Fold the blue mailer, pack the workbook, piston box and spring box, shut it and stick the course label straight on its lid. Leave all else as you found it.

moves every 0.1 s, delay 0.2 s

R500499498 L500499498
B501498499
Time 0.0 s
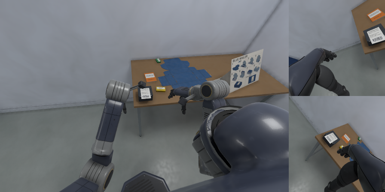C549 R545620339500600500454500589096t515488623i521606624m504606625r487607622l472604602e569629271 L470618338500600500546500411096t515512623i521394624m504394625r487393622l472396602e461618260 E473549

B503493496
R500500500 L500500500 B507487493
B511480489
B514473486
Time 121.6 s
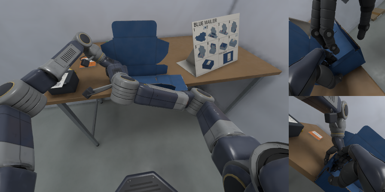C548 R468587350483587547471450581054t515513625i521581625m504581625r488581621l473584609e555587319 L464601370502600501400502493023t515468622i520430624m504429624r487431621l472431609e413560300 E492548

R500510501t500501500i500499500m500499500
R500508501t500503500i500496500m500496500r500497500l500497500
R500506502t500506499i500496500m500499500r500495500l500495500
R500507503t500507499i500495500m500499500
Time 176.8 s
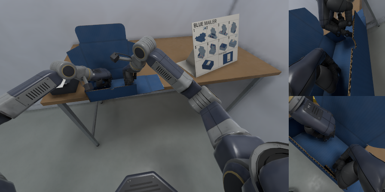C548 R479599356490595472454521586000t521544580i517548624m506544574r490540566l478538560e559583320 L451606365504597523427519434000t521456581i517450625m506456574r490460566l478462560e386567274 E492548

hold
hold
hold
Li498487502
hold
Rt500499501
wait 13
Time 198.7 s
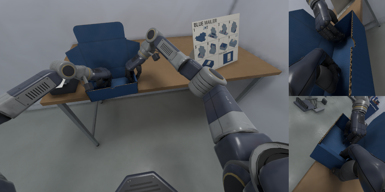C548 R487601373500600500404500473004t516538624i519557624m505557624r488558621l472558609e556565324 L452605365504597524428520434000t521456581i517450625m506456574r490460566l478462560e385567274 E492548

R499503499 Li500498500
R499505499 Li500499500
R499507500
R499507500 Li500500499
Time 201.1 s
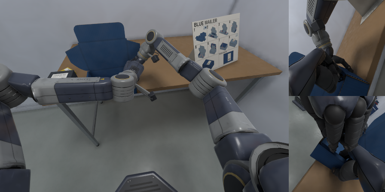C548 R486602372499600501404499474004t516538624i521557624m505557623r488557621l473556609e557566323 L489587360477579557458545421000t521456581i518452625m506456574r490460566l478462560e412547297 E492548

L497513499
Li500503499
hold
hold
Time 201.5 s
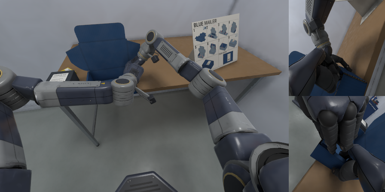C548 R486602373499600501404500474004t515538624i521557624m504557623r488557621l473556609e556566324 L489588359478578559458547422000t521456581i517448626m506456574r490460566l478462560e412548298 E492548

L497515501i501505498
R502507499e502500500 L497517502e500504501
L497518502i501505499
Li501507498
Li501508498
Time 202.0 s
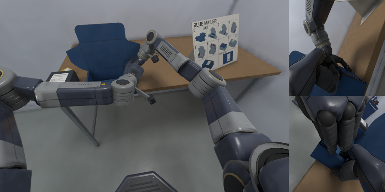C548 R486602373499600501404500474004t515538624i521557624m504557623r488557621l473556609e556566324 L489588360478577560458548423000t521456581i516447626m506456574r490460566l478462560e412548299 E492548

hold
L495507501i501509497
Li502511496
Li502512496
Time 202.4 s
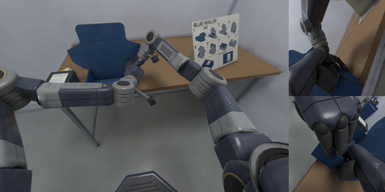C548 R486602373499600501404499474004t516539623i521558625m504557623r488557620l473556609e556566324 L489591359478578558457546422000t520456580i516447626m506456574r490460566l478462560e412549298 E492548

Li502512496
L495505501i502512496
L495496501t502500500
R503506499 L494486501i502512495
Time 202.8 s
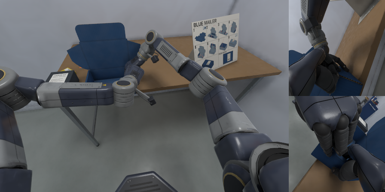C548 R486602373499600501404499474004t516539623i521558625m504557623r488557620l473556609e556566324 L490591359478579558457545422000t520456580i517450625m506456574r490460566l478462560e412549298 E492548

Rt500522491i499484494m500491495r500499500 L494480500500502500500t501500500
R504505499 L494481499501505500500t499500500i501505498e488488490
L496493499500505500500i499498501
L498505500500504500500i499496502
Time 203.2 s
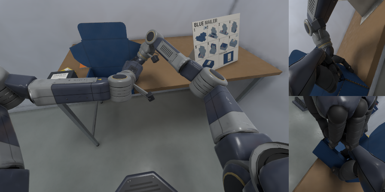C548 R486602372499600501403499474004t517540624i521559625m504557623r488556620l473555608e557566323 L487584360480578559454545424000t521456580i519460622m506456574r490460566l478462560e409545295 E492548

L499511500t500499500i499494502
Rt498521491i499483493r500499500l499501500 L499511500i499495502
L500507499i500498501
Li500498501
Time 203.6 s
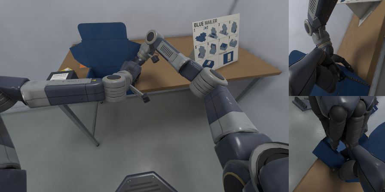C548 R486602372499600501403499474004t517540624i522559625m504557623r488556620l473555608e557566323 L487587360482578559452546425000t521456580i518454624m506456574r490460566l478462560e407547294 E492548

Li500498501
Li499498501
L501505501
L500508501
L499512500
L498514500i499497501
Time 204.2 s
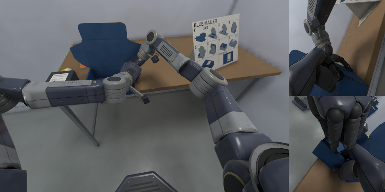C548 R486602372499600501403499474004t517540624i522559625m504557623r488556620l472556608e557566324 L487588360482578560452546425000t521456580i517453624m506456574r490460566l478462560e407548295 E492548

L498515501
L498515502
Li500502499
hold
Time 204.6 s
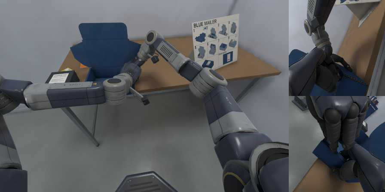C548 R486603373499600501403499474004t517539624i522559625m504557623r488556620l472556608e557566324 L487588360482577561452547426000t521456580i516448626m506456574r490460566l478462560e407549295 E492548

Li501505499
L495505502499499501500i501506498
Rt497521491i498482493r500498500 Li501508498
hold
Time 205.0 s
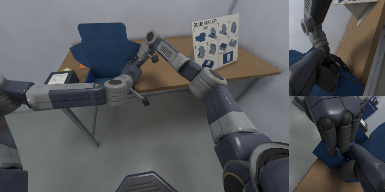C548 R486602372499600501403499474004t517540624i522559625m504557623r488556621l472556608e557566324 L488590359482579559451545425000t521455580i516444627m506456574r490460566l478462560e407549295 E492548

Li501510497
Rr501497499 Le497518500
Li502510497e496535500
Li502511497e497542499
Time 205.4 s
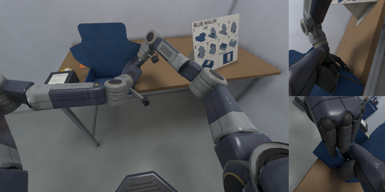C548 R486602372499600501404499474004t516540624i519559625m504557623r487555621l472556608e557566324 L488590360482578559451545426000t521456580i516445627m506456574r490460566l478462560e406552295 E492548

Li502512496e498546497
Lt500501500i501513496e502546496
Li502514495e506544495
R503505500 Li502512496e508543494
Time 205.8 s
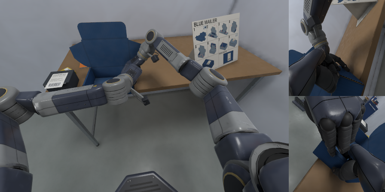C548 R486602372499600501404499474004t516540624i519559625m504557623r488554621l472556608e557566323 L488590360482579559451545425000t521456580i517449626m506456574r490460566l478462560e406570294 E492548

Li502513495e510542492
Lt501501501e512541491
Li502511496e515539490
L496502500e514533491
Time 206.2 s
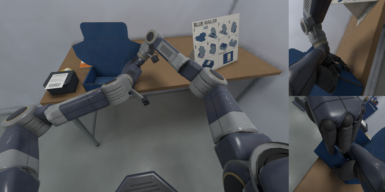C548 R486602372499600500403499474003t516540624i519559625m504557623r488554621l472556608e557566323 L488590360482579559451545425000t520456580i517452625m506456574r490460566l478462560e411587292 E492548

L499492501500503500500e508512497
L497481502499507500500t501500500
L484476501496509499500t500499500i502509496
L470478500492511498500i501504498
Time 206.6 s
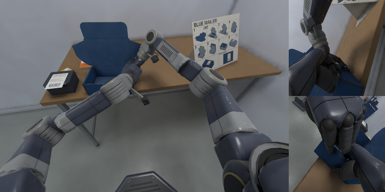C548 R486602372499600500403499474003t516540624i519559625m504556623r488554620l472556608e557566323 L488587360485579559447544427000t521457581i518458622m506456574r490460566l478462560e414593291 E492548

L460483501489512498500i500498501
L456490504487512498500i499497501
Rt496521490i501481492r500499500 L460501509487513498500i499497501
L465511513487513500500
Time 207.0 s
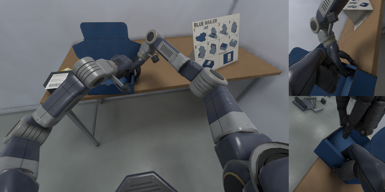C548 R486602372499600501403499474003t516540624i519559625m504556623r488554620l472556608e557566323 L474580360495587549438536431000t521457581i519457623m506456574r490460566l478462560e402587285 E492548

L468518516487513501500
L470521517487513501500i500498501
L474525515489511501500
R502505499500501500500t496523490i498483493 L480529513492508501500
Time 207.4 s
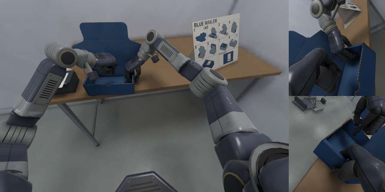C548 R486602372499600501403499474004t516539624i522558625m504556623r488554621l472556608e558566323 L459586366504595531425523438000t521457581i518456623m506456574r490460566l478462560e399585284 E492548

R501503498500505500500 L488534509496504500500i499498501e503509498
R499502498500508499500 L494535505i499498501e502514494
R498501498499510499500 L498528502e502514494
R498500498500509500500 L500519499
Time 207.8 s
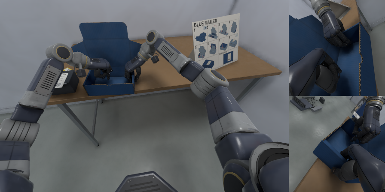C548 R486602372499600501402499479004t515538624i519558625m504556623r488554621l472556608e560566323 L451600371506598520419517444000t521456581i517454624m506456574r490460566l478462560e401588283 E492548

R499499499500503500500m501492496r500497498 L500509498501497501500
R499500501500497500500 L500506496500495501500i500499500
R499500502500495500500 L500506496499494500500
R499499503500495501500 L500506496499495500500
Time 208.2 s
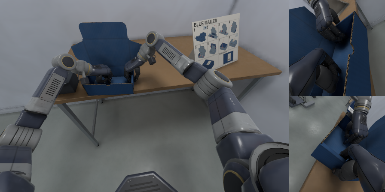C548 R485602372500600500401500486004t514538624i519557625m504556623r488555621l472556608e560567323 L450605371505597523421518441000t521456581i517451625m506456574r490460566l478462560e400591281 E492548

L501506496499497501500i500498501
Li500498501
Li500499500
L502506498i501503499
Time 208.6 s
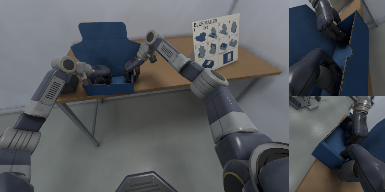C548 R485602373499600500402499482004t515538624i519557625m505556623r488555620l472556608e558566323 L450605371504597523424518437000t521456581i517450625m506456574r490460566l478462560e400592280 E492548

B501501500
Li500502499 B507508500
B517519500
Li500502499 B524527500
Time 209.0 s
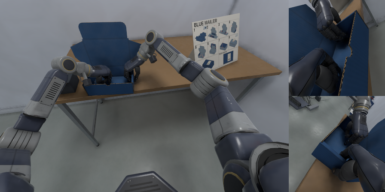C548 R485602373499600500402499482004t515538624i519557625m505556623r488555621l472556608e557566324 L450605371504597523424518437000t521456581i517450625m506456574r490460566l478462560e398592281 E492548

R494500501500499499500 Li500499501 B524528500
Rt500524490i501486494m500493497r500497499 Li500502500 B518521500
Li500499500
Li500499500
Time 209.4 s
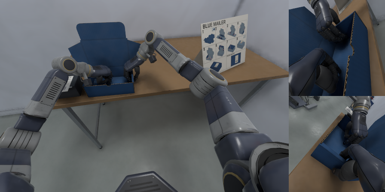C548 R485602373500600500402500481004t514537624i519556625m505556623r488555621l472556608e557566324 L451605370505597523424518438000t521456581i518455623m506456574r490460566l478462560e400592280 E492548

Li500500499
Li500497501
R499500500 Li499496501
hold
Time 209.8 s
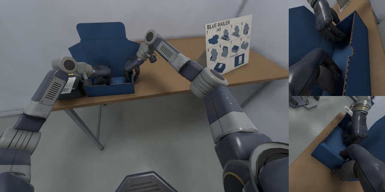C548 R485602373499600500402499481004t515538624i521557625m504556623r487556621l472556608e557566323 L450605370504597523424518438000t521457580i518456623m506456574r490460566l478462560e399592280 E492548

Li499496501
Li499495501
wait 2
Rt499517493i499490496m500495497 L499484502500500500500i499494502
Rt500505498i500497499m500498499r500499500 L497469504
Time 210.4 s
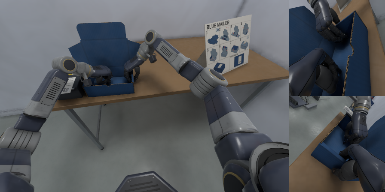C548 R485602373500600500402500481004t515538624i521557625m504556623r487556621l472556608e557566323 L451605370504597522424518438000t521457580i518455623m506456574r490460566l478462560e400592280 E492548

Rt500499500i500501500m500501500r500501500l500501500 L496460500i500498501
R501496498t500498500i500502500m500503500r500503500l500503500 L493459494
R501478498t500497500i500504500m500504500r500504500l500504500 L487457487i500501500e490476501
R501458498t500495500i500504500m500505500r500506500l500506500 L481459481e486478495
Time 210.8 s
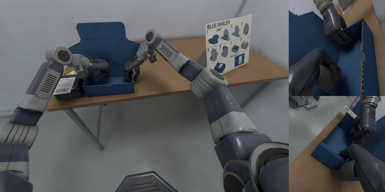C548 R485601373500600500402500481008t515535624i521559625m504558623r487557621l472557608e558565323 L448590370505597522424518438000t521456581i517451625m506456574r490460566l478462560e399584283 E492548

R503451496500502501500t500491500i500509500m500508501r500509500l500509501 L473468475497497498500e484485489
R506457493500504502500t500493500i500506500m500506501l500509501 L466478472494494495500
R511471489500509504500m500504501r500505500 L462484471493494494500
R515483486500515506500m500501501l500503500 L464488472493494494500
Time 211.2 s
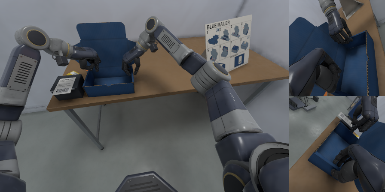C548 R486585372498600500401498483021t515529624i521565625m504565624r487564621l472565609e559557323 L439577362506598520427518435000t521456581i517453624m506456574r490460566l478462560e392577278 E492548

R519489484500517507500m500501501 L479493483
R519489482500516507500e543510487 L494498494498499499500
R519490482499516507500
R517490483499516507500
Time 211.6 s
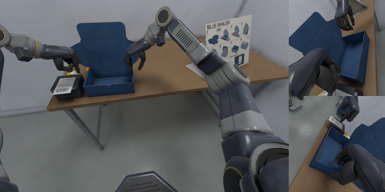C548 R492577366490599502401490505026t515526624i521567625m504567625r487567621l472569609e578561319 L427573352512598513432518428000t521456581i517453624m506456574r490460566l478462560e388578273 E492548

R510494489500510504500
R503498495
hold
hold
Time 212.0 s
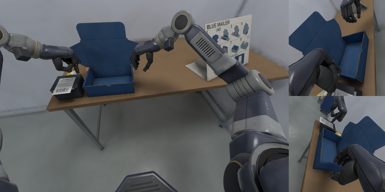C548 R497574361483598504404482523026t515526624i521567625m504567625r487567621l472569609e587563315 L427573352512598513433517428000t521456581i517453624m506456574r490460566l478462560e387577273 E492548

hold
hold
R502499499
R502499498
hold
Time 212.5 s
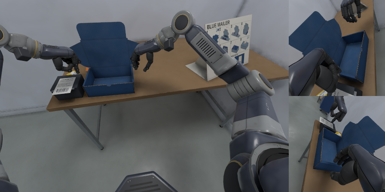C548 R497574360483598504404483523026t515526624i521567625m504567625r487567621l472569609e587563315 L427573352512598513433517428000t521456581i517453624m506456574r490460566l478462560e388577273 E492548

R501499499
hold
hold
R500498499 L501498499
R500494499e500493500 L501493499e499493500
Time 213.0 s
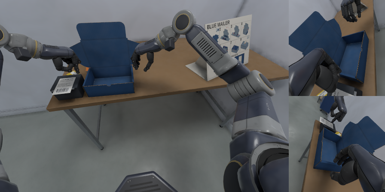C548 R498573360483598504404483523026t515526624i521567625m504567625r487567621l472569609e587563315 L427573352512598513433517428000t521456581i517453624m506456574r490460566l478462560e388577273 E492548

R501487499e500487500 L501487499e499486500
R501481499e499483500 L500481499e500482501
R501478498e498482501 L500477499e501480502
R500479499e498482501 L501479499e501480502
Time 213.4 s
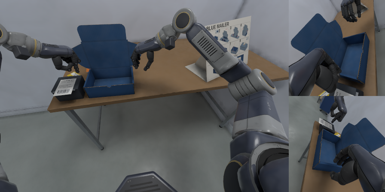C548 R498572360483598504404483523026t515526624i521567625m504567625r487567621l472569609e588561315 L427571352512598513433517428000t521456581i517453624m506456574r490460566l478462560e387576273 E492548

R500481499e499482501 L501481499e501482501
R500482499e499482500 L501481499e501482501
R501481499e499481500 L501480499e501481501
R501480499e499481500 L500480499e500480500
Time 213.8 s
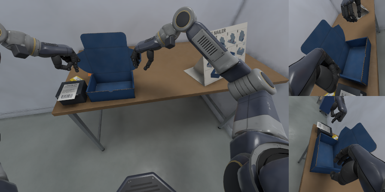C548 R498572360483598504404483523026t515526624i521567625m504567625r487567621l472569609e587562315 L427571352512598512433517428000t521456581i517453624m506456574r490460566l478462560e387576273 E492548

R501480499e499481501 L500480499e500480500
R500480499e499481501 L500480499e501481501
R500479499e499480501 L501480499e501481501
R500480499e499481501 L501480499e501480501
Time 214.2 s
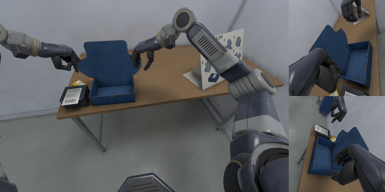C548 R498572360483598504404483523026t515526624i521567625m504567625r487567621l472569609e587563315 L427571352512598513433517428000t521456581i517453624m506456574r490460566l478462560e387577273 E492548

R501479499e499480500 L501478499e500479501
R501481499e499482500 L501481498e500482501
R501484499e499485500 L500484498e501485501
R500488499e500487500 L500488499e501487499
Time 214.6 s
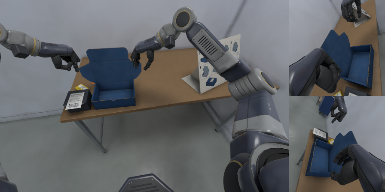C548 R498571360483598504404483523026t515526624i521567625m504567625r487567621l472569609e587561315 L427571352512598513433517428000t521456581i517453624m506456574r490460566l478462560e387575273 E492548

R500494499e500492500 L501494499e501492499
hold
hold
hold
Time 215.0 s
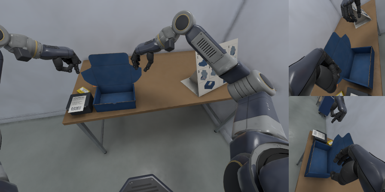C548 R498574360483598504404483523026t515526624i521567625m504567625r487567621l472569609e588563315 L427573352512598513433517428000t521456581i517453624m506456574r490460566l478462560e387577273 E492548

R501498498
hold
Lt499500506i499490503m500500503
Lt496508526i497464504m499492519r500500510l500500503
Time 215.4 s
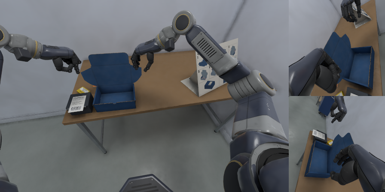C548 R498574360483598504404483523026t515526624i521567625m504567625r487567621l472569609e588563314 L427573352512598513433517428000t521456581i517453624m506456574r490460566l478462560e387577272 E492548

Lt496533541i499437496m498462539r498482537l499497523
Lt496563530i502429481m499431534r497439547l495467544
Lt495570503i504451481m499423513r496420530l492426530
Lt499549488r500427501l491419500
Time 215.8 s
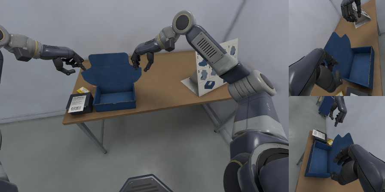C548 R498574360483598504404483523026t515526624i521567625m504567625r487567621l472569609e588563314 L427573352512598513433517428061t517485621i516395624m505423613r488443604l477458586e387577272 E492548

Lt499524485i503492492l497449483
Lt501507493m500493497l500482486
Lt500503496r500496497l501495495
R502500498t500496500i500504500m500504500r500504501l500504500 L500499499t500498502i501503503m500502502r500503503l501499499
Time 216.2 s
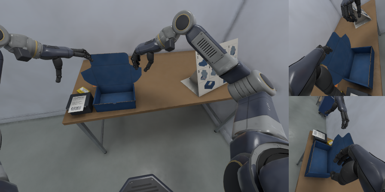C548 R498574360483598504404483523026t515526624i521567625m504567625r487567621l472569609e588563314 L427573352512598513433517428096t515536607i521371607m504370608r488370606l470379588e387577272 E492548

R513502487500504501500t500488500i500512500m500512500r500512501l500512500 L497501496500500501500t500496504i500504504m500505504r500505504l501501501
R527504473501508502500t500480500i500520500m500518500r500519500l500520500 L494503491499501501500i500504504m500505504r500505504
R534505467501510503500t500475500i500524500m500523500r500525500l500520498e541513469 L494503488498501502500t500496504i500505504m500504504r500505504l501501501
R535505466501510502500t500475500i500525500m500522501r500527500l501518494e537512467 L494503489t500496503i500505504m500504504r500505504l500501501
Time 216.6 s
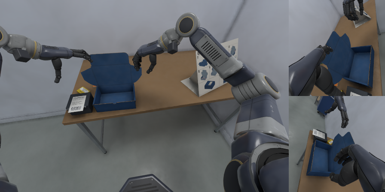C548 R505575353482598507407481530055t515512624i521582625m504582625r487582622l472587610e596566309 L425574350511599511432516429096t515532610i521375611m504375612r488375609l470379588e387578271 E492548

R534506467500510502500t500481499m500520500r501518500l500514493e534514464 L493504490499501502500m500504504l500501501
R533506467500510502500t500489498m500513499r501509499 L491505490498501502500t500497502i500503502l499497497
R534506467500510502500i500504499m500507499r500504499l499508496 L491505490498501501500t500497502i500501501
R534506467500510502500 L492504489498501501500t500499500i500503501m500502500
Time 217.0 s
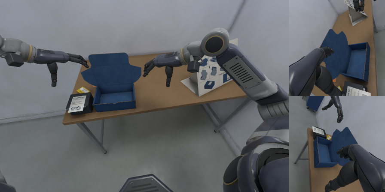C548 R520578339480597511414477545096t515489623i521603625m504605625r488605622l473600605e611572293 L421576346508599509431512429096t515528614i521380615m504379616r488379613l470378587e385579268 E492548

R533506467500510501500 L493503489499501502500t500501499i501500500m500501500l500500501
R532506469500509501500e516516452 L493504490499501502500t499500500i500499500l501504504
R520504480500506501500 L495503494t500500501i500499500m500499500l502505506
R507501493 Lt500499501l502504505
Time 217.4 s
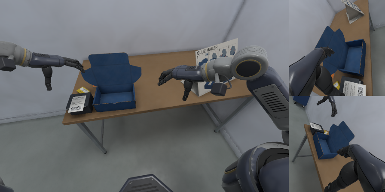C548 R534581326479597515422474557096t515488623i521605625m504606625r487607621l472605602e620580272 L417578342506600507429509430096t515527614i521380615m504380617r488379613l471380589e384580266 E492548

hold
hold
hold
R500499498
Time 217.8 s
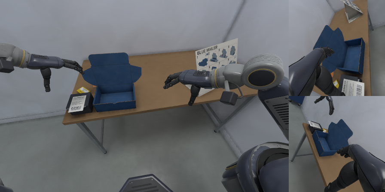C548 R535581325479597515422474557096t515488623i521605625m504606625r487607621l472605602e621581269 L417578342506600507429509430096t515526615i521380616m504379617r488379613l472384593e384580265 E492548

L500498497
hold
hold
hold
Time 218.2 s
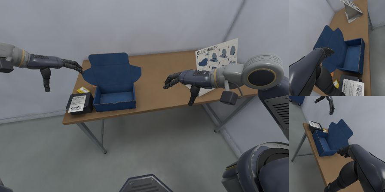C548 R535581325479597515422474557096t515488623i521605625m504606625r487607621l472605602e621581269 L417578341506600507429509430096t515526615i521380616m504379617r488379613l472384593e384580265 E492548

hold
B501503498
B504511493
B509521486
B513532479
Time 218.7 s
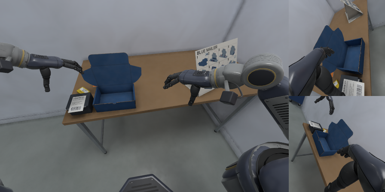C548 R535581325479597515422474557096t515488623i521605625m504606625r487607621l472605602e620581269 L417578342506600507429509430096t515526615i521380616m504379617r488379613l472384593e383580266 E492548

L495502500 B516541473
B520548469
B523553465
B524557462
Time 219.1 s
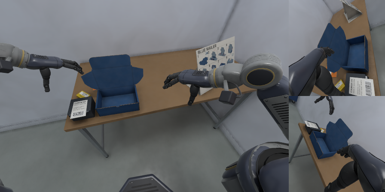C548 R535581325479597515422474557096t515488623i521605625m504606625r487607621l472605602e621581270 L417578342506600507429509430096t515526615i521380616m504379617r488379613l472384593e383580266 E492548

B524558461
B525558461
B524556462
B522552465
